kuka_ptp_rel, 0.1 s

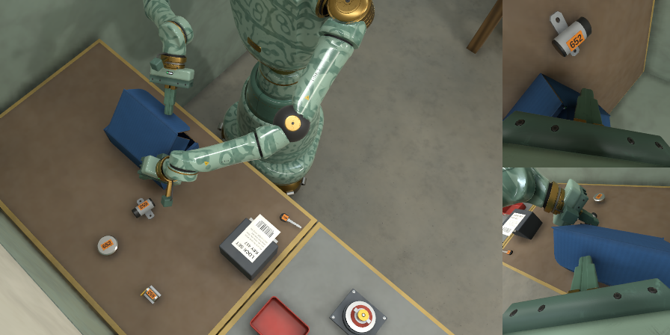R joints 47 19 -58 115 49 -90 -118, 495 19 174, 60 43 -67, 57 -82 -1, 0. L joints 67 20 -69 52 105 -55 -110, 656 85 80, 34 -58 -74, 50 -56 66, 0. Torso joints 366. Base. Camera 800 675 1324, -28 -29 -91, -73 68 0

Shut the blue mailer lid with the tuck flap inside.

R: PTP_REL {A1 -0.91, A2 0.41, A3 -0.48, A4 -0.71, A5 -2.52, A6 3.09, A7 -0.92}
L: PTP_REL {A1 0.00, A2 -0.06, A3 0.03, A4 -0.14, A5 0.05, A6 -0.03, A7 -0.10}
